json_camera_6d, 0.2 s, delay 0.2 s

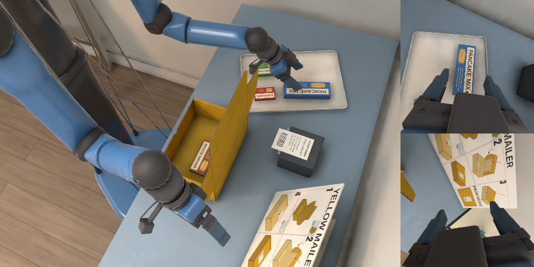R 18 214 824, 50 66 57, 60 21 -77, 94. L 329 -192 1235, 71 41 57, -15 88 -45, 76. Base. Camera 1123, -10 -47 -88
{"right": {"position": [0.018, 0.214, 0.824], "rotation": [0.625, -0.726, 0.287, 0.599, 0.210, -0.773], "gripper": 0.094}, "left": {"position": [0.329, -0.192, 1.235], "rotation": [0.688, -0.235, -0.686, -0.147, 0.881, -0.449], "gripper": 0.076}, "base": [0.000, 0.000, 0.000]}

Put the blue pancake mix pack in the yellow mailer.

{"right": {"position": [0.019, 0.215, 0.824], "rotation": [0.625, -0.726, 0.287, 0.599, 0.210, -0.773], "gripper": 0.094}, "left": {"position": [0.342, -0.193, 1.234], "rotation": [0.698, -0.276, -0.661, -0.094, 0.880, -0.466], "gripper": 0.086}, "base": [0.000, 0.000, 0.000]}
